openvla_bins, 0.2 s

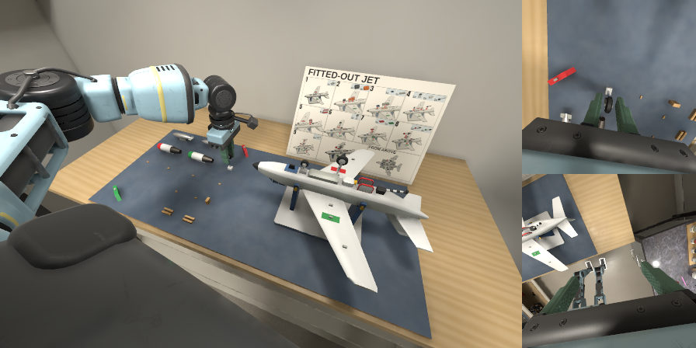R 410 62 118, 0 69 72, 88 35 -33, 110. L -105 -56 644, 0 69 72, -36 67 -65, 24. Base. Head 29 46. Camera 492, 0 -69 -72

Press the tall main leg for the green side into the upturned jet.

128 128 128 128 128 128 255 128 139 139 128 128 128 56 128 128 128 128 128
